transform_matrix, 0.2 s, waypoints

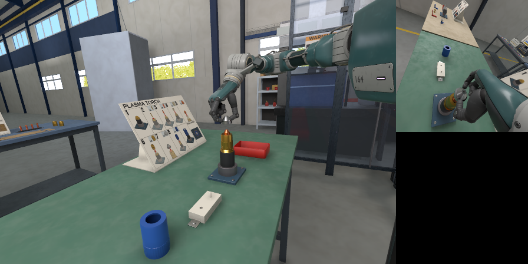R 442 -83 1049, -11 13 -99, 74 67 0, 18, tips 17 23 107, 17 68 108, 6 45 63, -10 43 57, -22 42 52. Base. Camera 395 531 1176, 22 -94 -24, -97 -21 -6
matrix: -0.662 0.741 -0.110 0.442 0.730 0.671 0.128 -0.083 0.168 0.004 -0.986 1.049; gripper: 0.018; thumb: 0.017 0.023 0.107; index: 0.017 0.068 0.108; middle: 0.006 0.045 0.063; ring: -0.010 0.043 0.057; little: -0.022 0.042 0.052
base: 0.000 0.000 0.000

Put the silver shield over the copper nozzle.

matrix: -0.666 0.738 -0.110 0.443 0.727 0.675 0.128 -0.084 0.169 0.005 -0.986 1.048; gripper: 0.003; thumb: 0.017 0.028 0.105; index: 0.018 0.062 0.106; middle: 0.006 0.044 0.064; ring: -0.010 0.042 0.057
